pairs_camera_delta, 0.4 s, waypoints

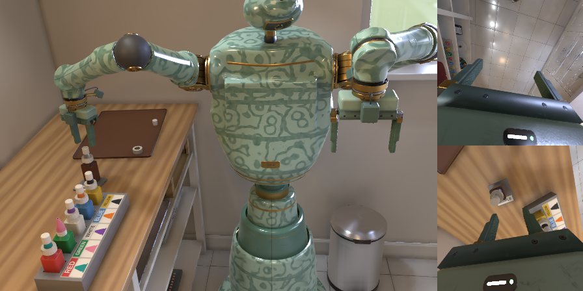R -424 -14 1473, 6 88 48, 88 17 -44, 52. L 307 1 993, 6 87 49, 99 1 -14, 110. Base. Camera 1746, -6 -87 -49

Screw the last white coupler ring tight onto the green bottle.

R: position x=+9 y=-35 z=+96 rotation rx=+0.3 ry=-3.5 rz=-1.3 | L: position x=+0 y=+0 z=+0 | base forward=+0 left=+0 turn_left=+0.0
